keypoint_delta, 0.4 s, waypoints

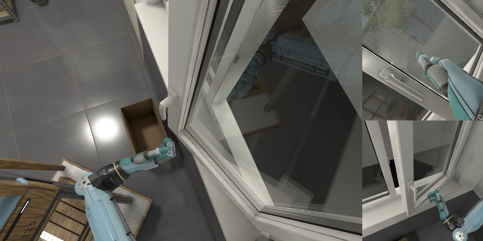R -35 695 161, 34 -8 94, 94 -5 -34, 0, tips 65 96 80, 23 81 105, 5 84 111, -13 79 106, -31 69 91. Camera 2083, 5 96 28, 100 -5 0

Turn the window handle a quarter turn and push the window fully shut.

R512504546i500501501m500500500r500500500
